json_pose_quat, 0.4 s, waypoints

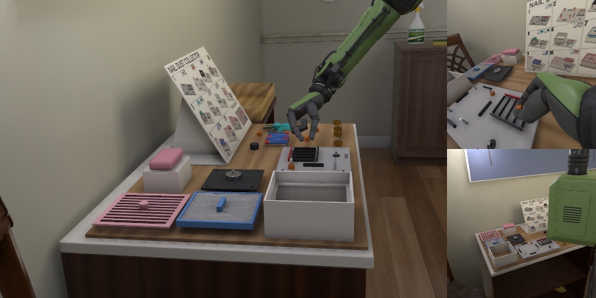R 241 -546 844, 35 61 -71, 83 -55 -7, 3, tips 16 33 124, 16 58 126, 6 44 66, -10 41 59. Base. Camera 1127 474 1238, -50 -81 -30, -84 54 -6
{"arm": {"position": [0.241, -0.546, 0.844], "rotation": [0.208, -0.820, -0.426, -0.321], "gripper": 0.003, "thumb": [0.016, 0.033, 0.124], "index": [0.016, 0.058, 0.126], "middle": [0.006, 0.044, 0.066], "ring": [-0.010, 0.041, 0.059]}, "base": [0.000, 0.000, 0.000]}

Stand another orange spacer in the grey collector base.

{"arm": {"position": [0.249, -0.545, 0.865], "rotation": [0.173, -0.768, -0.522, -0.328], "gripper": 0.000, "thumb": [0.017, 0.038, 0.123], "index": [0.017, 0.052, 0.124]}}
